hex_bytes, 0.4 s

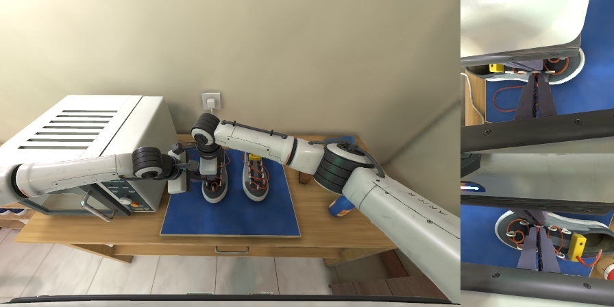R -71 513 338, -5 99 13, -3 -13 99, 5. L -105 522 335, 35 86 38, 13 36 -92, 5. Base. Head 0 49. Camera 607, 0 75 66, 100 0 0

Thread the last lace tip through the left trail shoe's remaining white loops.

7FC8057F7800800800FFF800800800800800800D85800800800800800
